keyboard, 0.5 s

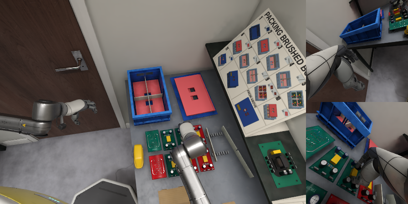R 163 939 316, 12 99 5, -17 -3 99, 19, tips 15 27 134, 17 76 135, 7 47 81, -11 43 71. L -332 866 388, 4 100 -4, -68 0 -74, 81, tips 11 -3 134, 25 -99 135, 7 -100 135, -12 -100 131. Base. Camera 1766, 0 88 48, 100 0 0

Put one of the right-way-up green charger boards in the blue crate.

R> f6 x19 thumb 1 9 -2 index 1 -9 -2 middle -1 0 -2 ring 0 0 -1
